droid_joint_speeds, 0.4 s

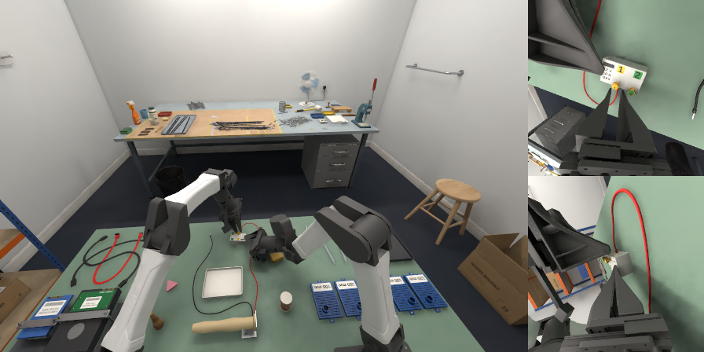R joints 32 26 133 -39 56 -108, 447 15 31, 32 85 -41, -13 -39 -91, 0. L joints 23 57 43 71 72 19, 482 49 31, 1 -35 -94, 9 94 -34, 16. Camera -72 -7 664, 82 -7 -56, -8 -100 0

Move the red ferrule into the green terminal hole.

[0.00, 0.00, 0.00, 0.00, 0.00, 0.00, 1.00, 0.00, -0.05, 0.21, -0.16, 0.01, 0.03, 0.78]
